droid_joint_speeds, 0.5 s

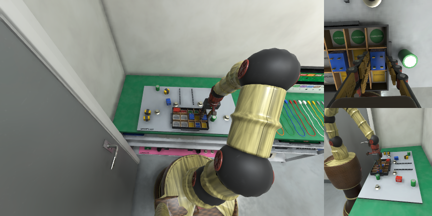R joints 27 7 41 102 0 31 -15, 450 -210 917, 0 0 -100, -21 -98 0, 39. Torso joints 258. Base. Camera 45 178 1736, 53 -9 -84, -16 -99 0

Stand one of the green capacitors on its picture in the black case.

[0.04, -0.06, -0.05, 0.02, 0.00, 0.10, -0.04, 0.60, 0.000, 0.000, 0.000, 0.000]
